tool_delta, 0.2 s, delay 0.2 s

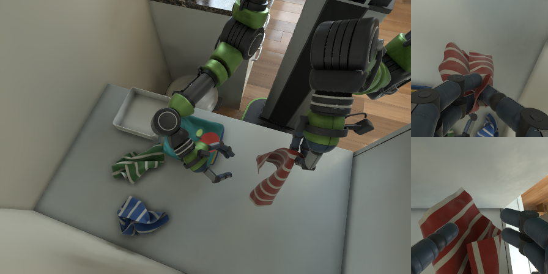R 37 663 173, 79 62 -5, 6 0 100, 44, tips 0 -31 145, 12 30 147, -12 30 147. L 184 469 136, -2 98 -20, -11 -21 -97, 0, tips 0 6 146, 12 -6 147, -12 -3 147. Base. Camera 831, -5 93 37, 100 5 0

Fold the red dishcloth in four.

R500500500500500500501t500499500i500500500m500500500 L500500500t500469480i500525486m500523487 B500500500
